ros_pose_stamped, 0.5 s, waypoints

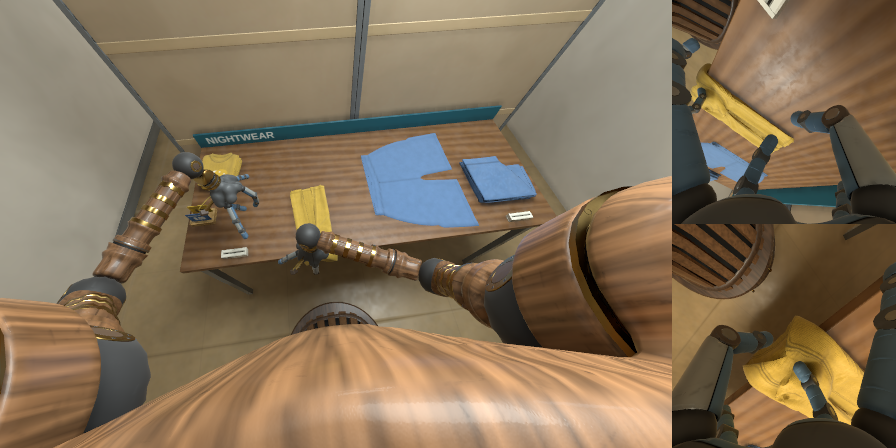R 421 32 21, 7 0 -100, 100 0 7, 50, tips 0 -35 179, 146 0 157, 0 34 178, -145 0 158. L 643 275 160, 0 -34 -94, 0 94 -34, 35, tips 0 27 179, 146 0 157, 0 -27 179, -145 0 158. Base. Camera 98 -8 970, 44 -7 -89, -16 -99 0
right_pose: {position: {x: 0.4208, y: 0.0319, z: 0.0214}, orientation: {x: 0.705, y: 0.708, z: 0.024, w: 0.027}}
right_gripper: {position: 0.0498}
right_thumb: {thumb_x: 0.0000, thumb_y: -0.0350, thumb_z: 0.1790}
right_index: {index_x: 0.1460, index_y: 0.0000, index_z: 0.1573}
right_middle: {middle_x: -0.0003, middle_y: 0.0344, middle_z: 0.1782}
right_ring: {ring_x: -0.1453, ring_y: 0.0000, ring_z: 0.1583}
left_pose: {position: {x: 0.6430, y: 0.2747, z: 0.1596}, orientation: {x: 0.000, y: 0.985, z: -0.171, w: 0.000}}
left_gripper: {position: 0.0347}
left_thumb: {thumb_x: 0.0000, thumb_y: 0.0271, thumb_z: 0.1787}
left_index: {index_x: 0.1456, index_y: 0.0002, index_z: 0.1572}
left_middle: {middle_x: -0.0002, middle_y: -0.0272, middle_z: 0.1788}
left_ring: {ring_x: -0.1454, ring_y: 0.0001, ring_z: 0.1578}
base: {forward: 0.0000, left: 0.0000, turn_left: 0.000}

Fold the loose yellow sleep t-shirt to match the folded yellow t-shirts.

right_pose: {position: {x: 0.4175, y: 0.0311, z: 0.0229}, orientation: {x: 0.705, y: 0.707, z: 0.039, w: 0.041}}
right_gripper: {position: 0.0554}
right_thumb: {thumb_x: 0.0000, thumb_y: -0.0370, thumb_z: 0.1790}
right_index: {index_x: 0.1455, index_y: 0.0000, index_z: 0.1578}
right_middle: {middle_x: -0.0002, middle_y: 0.0381, middle_z: 0.1787}
right_ring: {ring_x: -0.1461, ring_y: 0.0000, ring_z: 0.1578}
left_thumb: {thumb_x: 0.0000, thumb_y: 0.0268, thumb_z: 0.1787}
left_index: {index_x: 0.1454, index_y: 0.0002, index_z: 0.1575}
left_middle: {middle_x: -0.0002, middle_y: -0.0273, middle_z: 0.1788}
left_ring: {ring_x: -0.1457, ring_y: 0.0001, ring_z: 0.1575}
base: {forward: 0.0000, left: -0.0001, turn_left: 0.000}
